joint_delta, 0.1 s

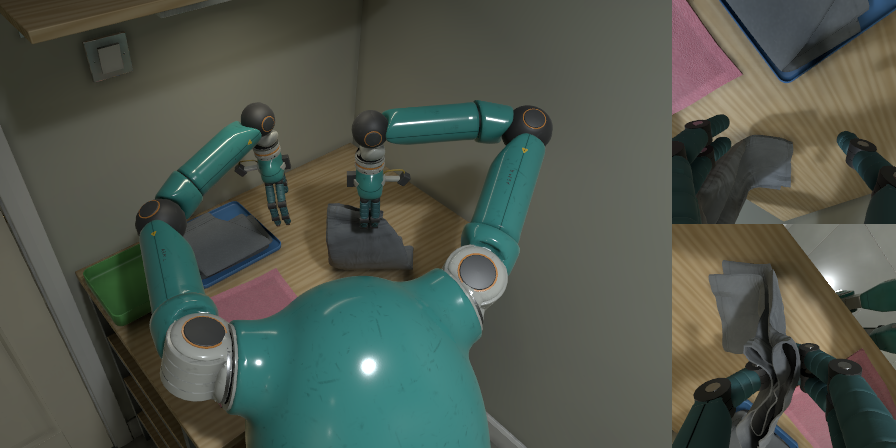R joints 138 77 -88 125 118 -89 -86, 380 -173 1004, -2 -6 -100, -95 32 0, 0, tips 0 -10 146, 12 4 147, -12 5 147. L joints 109 31 -52 71 -91 100 45, 553 -30 950, -7 -19 -98, 95 -32 0, 100, tips 0 59 146, 12 -58 147, -12 -58 147. Torso joints 394. Base. Camera -436 239 1820, 68 -28 -67, -35 -94 4

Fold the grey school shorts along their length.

R520505510487459476492501t500526485i500480489m500480489 L500500500500500500500501t500500500i500499500m500500500
